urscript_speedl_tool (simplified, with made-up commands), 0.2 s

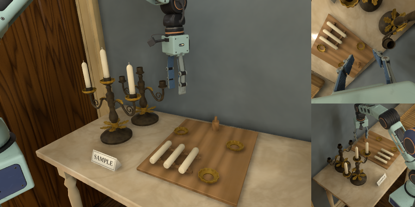R 61 226 737, 0 100 0, -38 0 93, 71. Camera 428, -3 37 93, 100 8 0

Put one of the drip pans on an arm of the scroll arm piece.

speedl(in_tool([-0.014, -0.048, 0.230, -0.01, 0.02, -0.62]), a=5)
rq_move(123)
